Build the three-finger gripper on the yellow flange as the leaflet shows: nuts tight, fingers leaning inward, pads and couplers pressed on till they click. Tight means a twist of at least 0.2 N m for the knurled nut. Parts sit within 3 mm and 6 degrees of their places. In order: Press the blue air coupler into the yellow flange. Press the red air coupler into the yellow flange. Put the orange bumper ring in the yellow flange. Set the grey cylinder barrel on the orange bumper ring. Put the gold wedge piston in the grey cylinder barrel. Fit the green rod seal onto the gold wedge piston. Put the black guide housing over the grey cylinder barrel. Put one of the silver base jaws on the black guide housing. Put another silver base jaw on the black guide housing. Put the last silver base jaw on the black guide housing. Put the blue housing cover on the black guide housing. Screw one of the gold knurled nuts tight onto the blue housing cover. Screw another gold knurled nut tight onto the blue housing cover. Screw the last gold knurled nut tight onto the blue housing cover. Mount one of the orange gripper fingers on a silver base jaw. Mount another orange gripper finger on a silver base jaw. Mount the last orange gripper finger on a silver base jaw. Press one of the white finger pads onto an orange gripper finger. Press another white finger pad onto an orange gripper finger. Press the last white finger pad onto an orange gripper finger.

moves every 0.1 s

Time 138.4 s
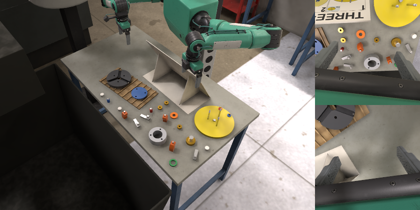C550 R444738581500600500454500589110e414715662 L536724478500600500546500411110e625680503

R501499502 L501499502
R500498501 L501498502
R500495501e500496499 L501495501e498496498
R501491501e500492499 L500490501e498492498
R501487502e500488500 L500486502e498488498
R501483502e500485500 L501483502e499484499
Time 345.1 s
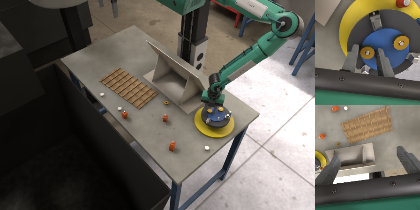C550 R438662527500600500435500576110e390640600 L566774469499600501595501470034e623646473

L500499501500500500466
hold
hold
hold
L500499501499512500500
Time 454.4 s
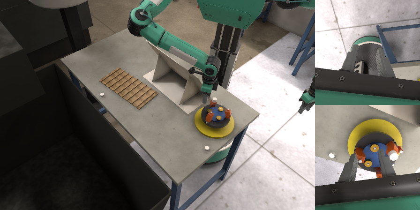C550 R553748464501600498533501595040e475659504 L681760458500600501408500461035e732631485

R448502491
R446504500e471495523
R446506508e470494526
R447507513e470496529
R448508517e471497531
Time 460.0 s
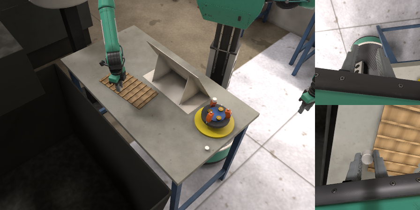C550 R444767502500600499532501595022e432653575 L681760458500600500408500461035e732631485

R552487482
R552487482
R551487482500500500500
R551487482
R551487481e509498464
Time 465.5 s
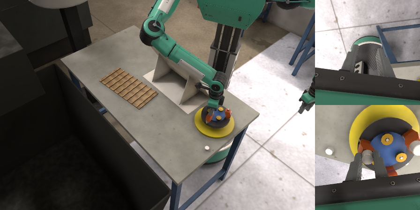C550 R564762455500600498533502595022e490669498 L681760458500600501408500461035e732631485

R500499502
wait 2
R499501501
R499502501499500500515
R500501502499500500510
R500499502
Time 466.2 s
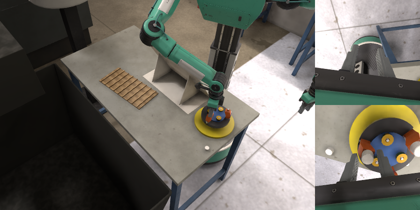C550 R564763455500600497533502595032e490670499 L681760458500600501408500461035e732631485

hold
R499492501
R499479501
R499466502
R500458502
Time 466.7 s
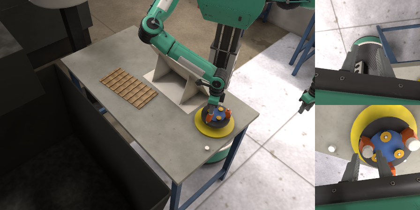C550 R564755455500600497533503595032e488665498 L681760458500600501408500461035e732631485

R500453502
R499451502
R499453501
R500458501501499501500e497473498
R500466502
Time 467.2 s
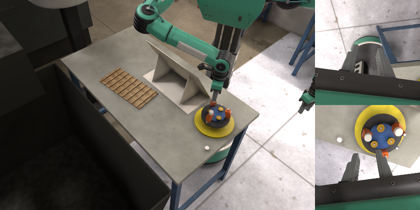C550 R564731455500600497532503595032e484651498 L681760458500600501408500461035e732631485

R500473502
R499483502
hold
hold
hold
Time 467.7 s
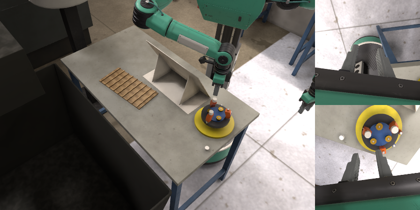C550 R564723455500600498532502595032e483646498 L681760458500600501408500461035e732631485

hold
B500499500
B496491501
B490478503
B484464505
B480457506
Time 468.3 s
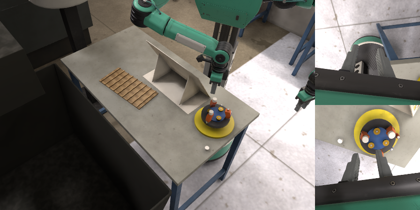C550 R560724461499600498531502595032e477646504 L677761465499600501408500460035e726631493

B480457506
B484465505
B491480503
hold
hold
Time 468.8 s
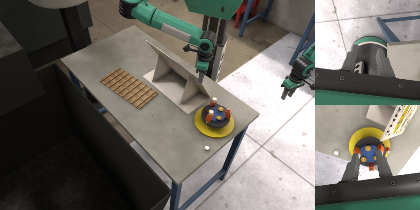C550 R549723475500600497530503595032e469646514 L667760480500600500409500459035e717632507

R505500498
hold
hold
hold
hold
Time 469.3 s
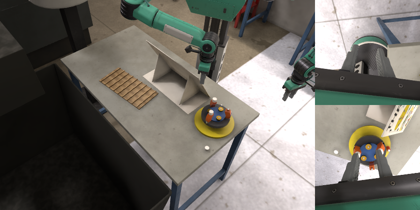C550 R550723475500600497530502595032e469646514 L667760480500600500409500459035e717631507

hold
hold
hold
hold
L498498502
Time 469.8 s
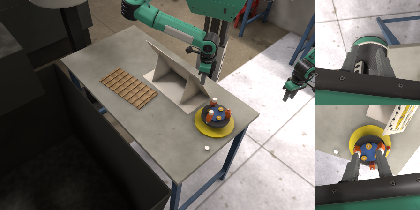C550 R551723474500600498530502595032e469646514 L668761479500600501409500459035e717631507

L496501499500499500500
L494504494499498500500
L491506490499497500500
L487508487499497501500
L482509484499496501500
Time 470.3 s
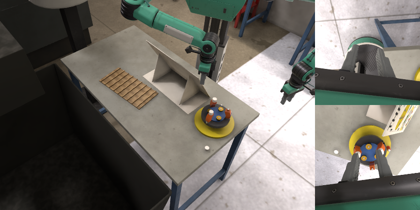C550 R551723474500600498530502595032e469646514 L664763475499600500411499455035e718639507

L477509481500496501500
L471509478500496501500e495545496
L464509475500496501500e490547491
L457507471500497502500e483549485
L452504471500498502500e478547481
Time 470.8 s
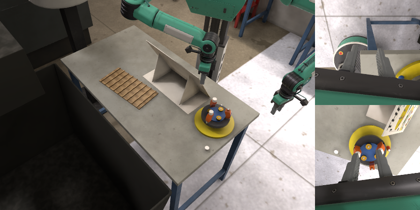C550 R551723474500600498530502595032e469646514 L648769462497600500414497449035e714662504

L447499469500499501500e472545477
L442493469501499501500e466542473
L438487470501500501500e461536469
L437482471501502500500e457531467
L438477472500503500500e454524466
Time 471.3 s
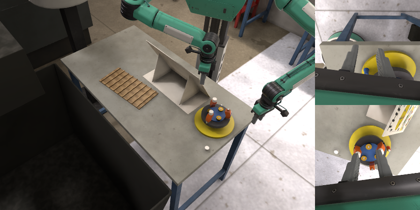C550 R550723474500600498530502595032e469646514 L617765445495600502414497449035e696682489

L439473475500503499500e453517467
L442470479499504499500e452511468
L446468482499504499500e454505471
L453468486499504498500e457501474
L459469489499503498500e461498477
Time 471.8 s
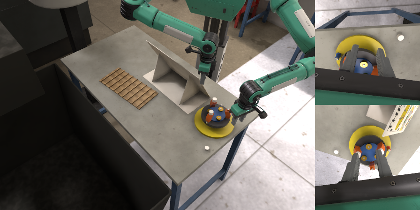C550 R550723474500600498530502595032e469646514 L587749433497600502411499455035e672686473

L467474492499503498500e467497482
L474478495498503499500e474496486
L482484497499502499500
L490490499
hold
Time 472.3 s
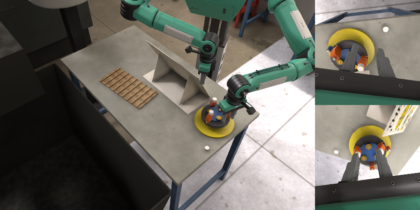C550 R550723474500600498530502595032e469646514 L575740429500600501409500459035e661685467

L499498502499500500500
hold
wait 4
L499499502
hold
hold
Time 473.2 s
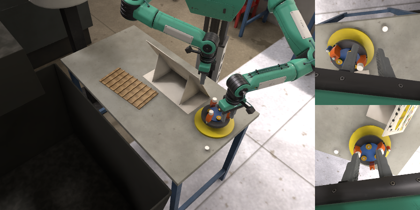C550 R550723474500600498530502595032e469646514 L575739430500600500409500459035e661685467

hold
R496486504 L496509500500500500505
R492473509 L491520498
R483463516 L486531496
R476459522 L482538494
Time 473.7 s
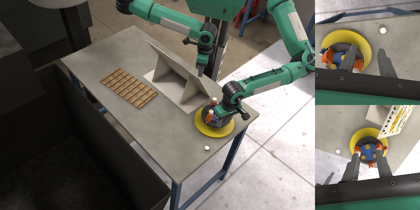C550 R546712478500600497530503595032e464641517 L571750428500600501409500459040e656688467

R471458526501500500500 L481542494500500500500
R469460529 L481542493
R468462531 L483543493
R468463531 L483542493
R468464531 L485538495
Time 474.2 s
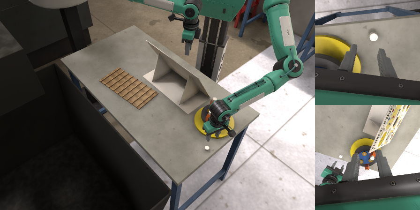C550 R529691493500600498530502595032e447629530 L561773423500600501409501459040e642697468

R467464531501500500500e470480536 L488533496
R467464531 L493526498
R467464531 L497518500
R468466532 L500509501
R469469531502500500500
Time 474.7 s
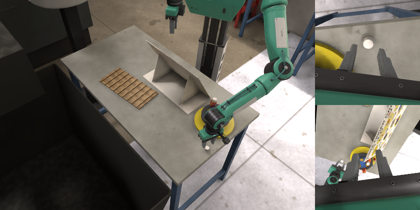C550 R512673509500600498530502595032e432620552 L558784423500600501409500459040e634701471

R472479527
R476491522
R485505515e491504519
R494513507
R499510502
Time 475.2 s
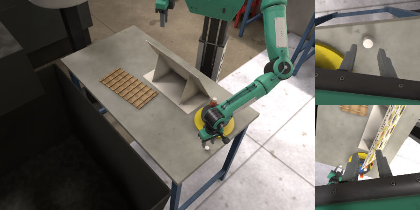C550 R503673517500600500530500595032e424621565 L558783423500600501409500459040e634701471

hold
hold
hold
hold
hold
L501499500
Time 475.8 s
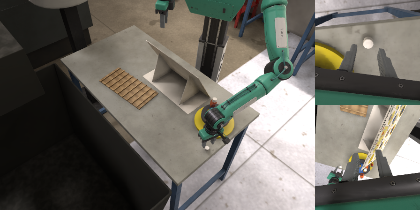C550 R503673516500600500530500595032e424621565 L558783423500600501409500459040e634701471

hold
hold
L501499501
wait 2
L500505501
L500512500
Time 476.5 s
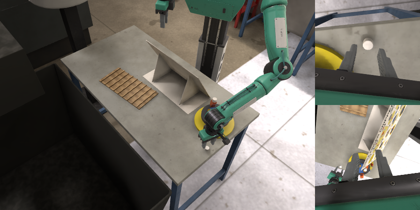C550 R503673516500600500530500595032e424621565 L558785422500600501409500459040e634701471

L500517500
L501517500
L501514501
L500510501
hold
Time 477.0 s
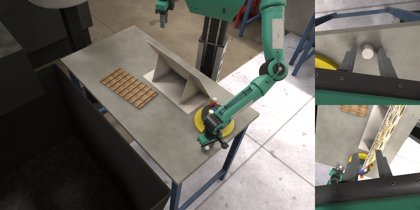C550 R503673516500600500530500595032e424621565 L558793422500600501409500459040e630704473

hold
L501499501
L501499501500500500460
hold
hold
hold
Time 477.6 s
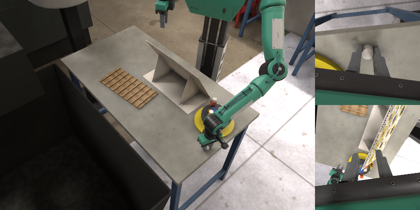C550 R503673516500600500530500595032e424621565 L558793422500600501409500459022e629704473

hold
hold
L501485501
L501470502
L503456504e518484489
L505449508
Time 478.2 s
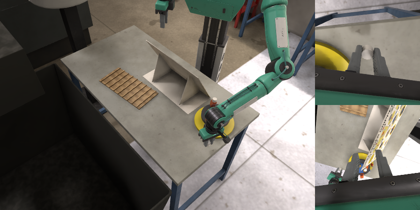C550 R503673516500600500530500595032e424621565 L559780423500600500409500459022e635701470

L510446513501500500500
L513448519
L519454527
L524461533
L528469539
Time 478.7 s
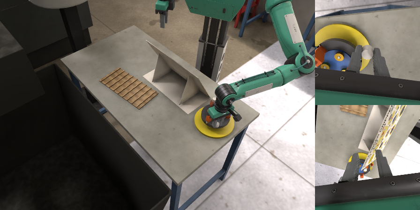C550 R503673516500600500530500595032e424621565 L568755435500600500409500459022e653693469

L530477543
L532483546
L531488546
L529497541
L524506535
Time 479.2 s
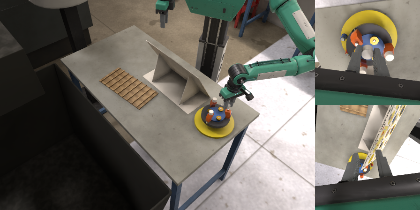C550 R503673516500600500530500595032e424621565 L584749458500600500409500459022e674689476

L515513522
R500500501 L507516510
L502512504
hold
hold
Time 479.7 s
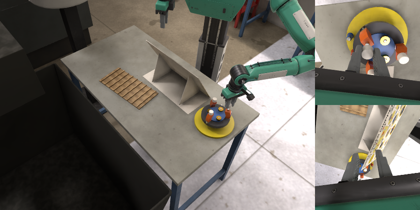C550 R503673516500600500530500595032e424621565 L586755462500600501409500459022e678691479

hold
L501506501
L501513501
L500512501
L500507501
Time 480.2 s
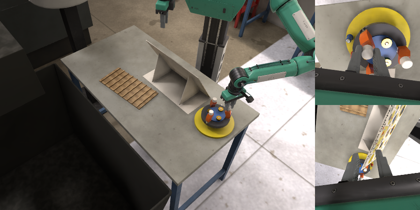C550 R503673516500600500530500595032e424621565 L587759462500600501409500459022e677692480

L500505501
L500505501
L500506501
L500507501
L501506501
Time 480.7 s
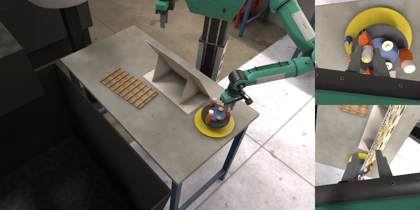C550 R503673516500600500530500595032e424621565 L587762462500600501409500459022e677693480

L501504501
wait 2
L501504501
hold
L501503501
L501500502
L501497502
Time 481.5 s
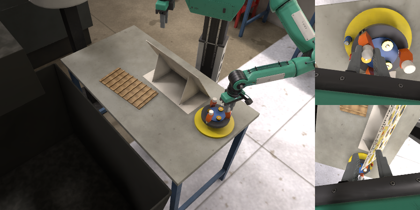C550 R503673516500600500530500595032e424621565 L587763462500600501409500459022e677693480

hold
L500497501
hold
hold
hold
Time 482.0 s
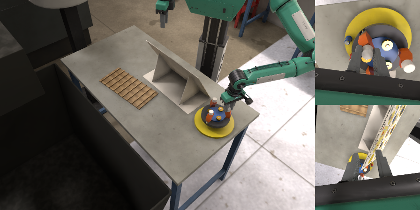C550 R503673516500600500530500595032e424621565 L587762462500600501409500459022e677693480

L500500501
L500502501500500500514
L500501502500500500510
hold
L501499501
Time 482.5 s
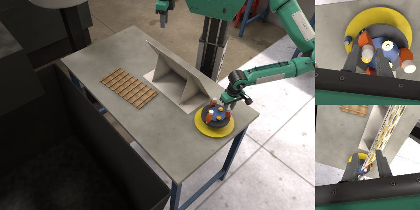C550 R503673516500600500530500595032e424621565 L587763462500600501409500459032e677693480

L501497501
L500486501
L500472503500500500528
L502462513
L503458524
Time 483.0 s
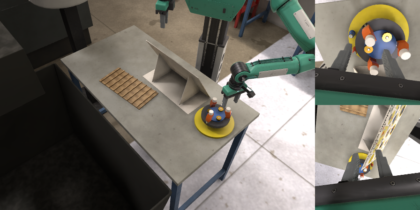C550 R503673516500600500530500595032e424621565 L587750465500600501409500459060e679690479

L505458531
L505459535
L506461536500500500500e505488497
L505465535
L505472532
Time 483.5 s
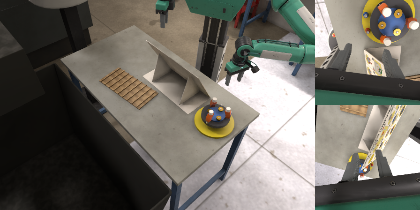C550 R503673516500600500530500595032e424621565 L590730483499600500409499459060e683684478

L504481526
L502495517500500499500
L501506510
L501507505
hold
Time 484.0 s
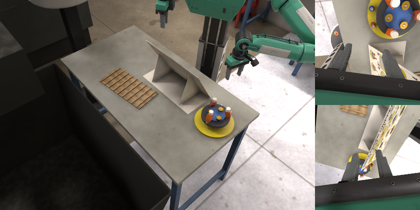C550 R503673516500600500530500595032e424621565 L591729489500600500409500459060e683685479

hold
hold
hold
hold
L500500501
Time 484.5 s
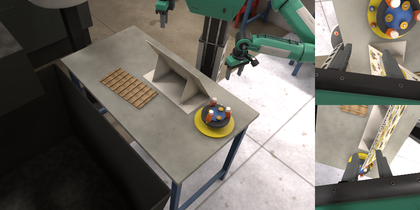C550 R503673516500600500530500595032e424621565 L591729489500600500409500459060e683685479

hold
hold
hold
hold
hold
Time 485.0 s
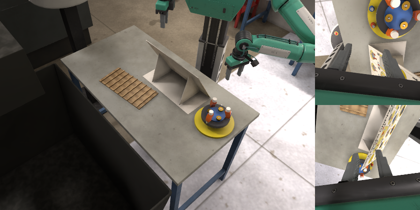C550 R503673516500600500530500595032e424621565 L591730489500600500409500459060e683685479

done
